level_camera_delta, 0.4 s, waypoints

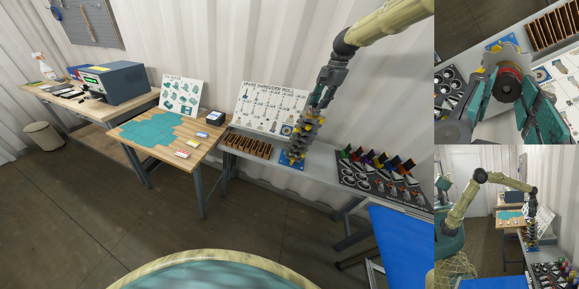R 462 282 628, -1 100 1, -33 -1 94, 35. Base. Camera 614, 0 64 76, 100 0 0

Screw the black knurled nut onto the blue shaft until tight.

R499499500499599500465 B500500500
